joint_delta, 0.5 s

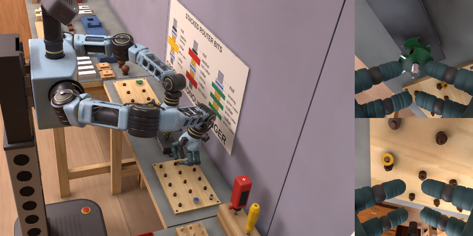R joints 106 46 -124 84 112 -87 100, 462 -298 54, -33 -3 -94, 33 -94 -8, 14, tips 19 -15 109, 19 15 109, -19 15 108, -19 -14 108. L joints 95 -12 -101 56 -71 79 39, 453 -144 86, -11 -12 -99, 89 -46 -4, 20, tips 19 18 110, 19 -19 109, -19 -9 105, -19 9 105. Torso joints 652. Base. Camera 6 -1347 1044, 31 76 -57, 94 -32 9

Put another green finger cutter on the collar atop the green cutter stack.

R500500500499500500499499t500500500i500501500m500500500r500500500 L480490493482493500434485t500495497i500510493m500500500r500500500 B500500500
